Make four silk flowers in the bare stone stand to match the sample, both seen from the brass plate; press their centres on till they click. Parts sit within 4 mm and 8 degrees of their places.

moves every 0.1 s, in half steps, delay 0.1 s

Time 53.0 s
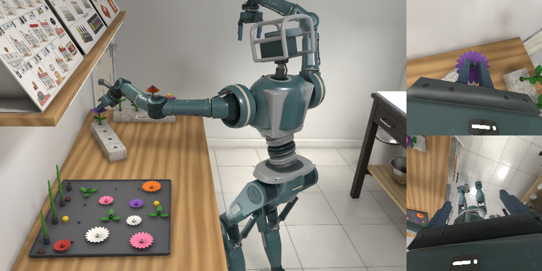C527 R561611739500600499583500556110e626583714 L375696698434570529540500592019e457659623

L503492497
L507476497
L514462487500498500500
L520464470500494500500
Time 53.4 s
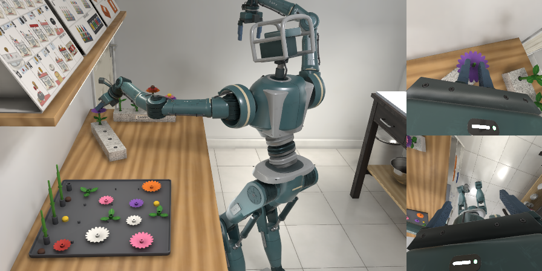C527 R561611739500600499583500556110e626583714 L377693698434570529540500592019e457658621

L522476445500486500500
L526486422500476500500e505488429
L529498405500472500500e508488421
L530506396500470500500
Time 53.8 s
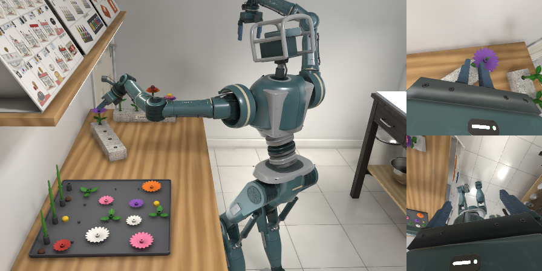C527 R561611739500600499583500556110e626583714 L382688684431569520528500596019e457656610

L529514394499470498500
L530516396499468498500
L530518396500468500500
L532520395500468500500
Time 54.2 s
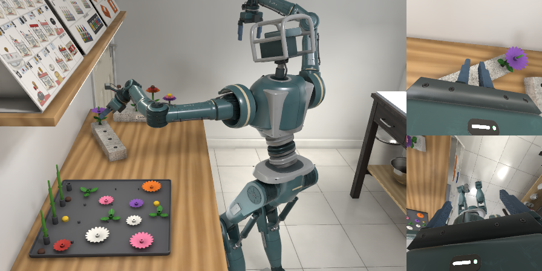C527 R561611739500600499583500556110e626583714 L388691662428570504505500600019e461655594

L531522394499470498500
L530524396499470498500
L530524396499468498500
L531522398500468500500
